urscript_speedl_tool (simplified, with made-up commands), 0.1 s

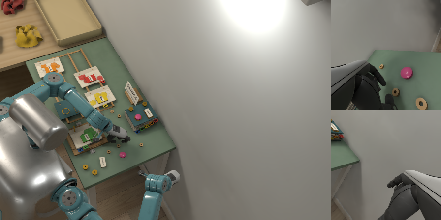R 197 1491 629, 0 100 0, 77 0 64, 72, tips 15 -12 123, 16 106 124, 6 44 74. L -31 1641 906, 0 100 0, -100 0 -8, 13, tips 17 -27 106, 17 -67 108, 7 -44 74. Base. Camera 1665, 10 82 56, 99 -12 0

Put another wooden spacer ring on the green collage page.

right: speedl(in_tool([0.000, 0.000, 0.000, 0.00, 0.00, 0.00]), a=5)
right: rq_move(65)
right: set_thumb([0.000, 0.000, 0.000])
right: set_index([0.000, 0.000, 0.000])
right: set_middle([0.000, 0.000, 0.000])
left: speedl(in_tool([-0.001, 0.002, 0.005, 0.00, 0.00, 0.00]), a=5)
left: rq_move(219)
left: set_thumb([0.000, 0.000, 0.000])
left: set_index([0.000, 0.000, 0.000])
left: set_middle([0.000, 0.000, 0.000])
set_base([0.000, 0.000, 0.00])
